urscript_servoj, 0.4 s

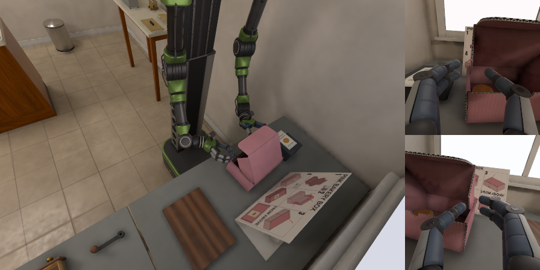R joints 17 -12 58 102 -75 -61, 455 -150 126, 95 26 16, 22 -95 24, 23, tips 0 -21 145, 12 20 147, -12 20 146. L joints -21 -13 56 157 -54 -81, 452 95 121, 99 1 13, 2 -100 -3, 44, tips 0 31 146, 12 -30 147, -12 -30 146. Torso joints 843. Base. Camera 698 -589 887, -43 42 -80, 57 81 11
servoj([0.2982, -0.2025, 1.0193, 1.7783, -1.3070, -1.0625]) # right
rq_move(208) # right
set_thumb([0.000, -0.021, 0.145]) # right
set_index([0.012, 0.020, 0.147]) # right
set_middle([-0.012, 0.020, 0.146]) # right
servoj([-0.3704, -0.2217, 0.9729, 2.7443, -0.9384, -1.4122]) # left
rq_move(167) # left
set_thumb([0.000, 0.031, 0.146]) # left
set_index([0.012, -0.030, 0.147]) # left
set_middle([-0.012, -0.030, 0.146]) # left
set_torso([0.843])
set_base([0.000, 0.000, 0.0000])

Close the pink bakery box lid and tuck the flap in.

servoj([0.4416, -0.1087, 1.0743, 1.3860, -1.4186, -1.0696]) # right
rq_move(207) # right
set_index([0.012, 0.019, 0.146]) # right
servoj([-0.2019, -0.4353, 1.3355, 2.2309, -0.8752, -1.0543]) # left
set_thumb([0.000, 0.030, 0.145]) # left
set_middle([-0.012, -0.029, 0.147]) # left
set_base([0.000, 0.000, 0.0001])
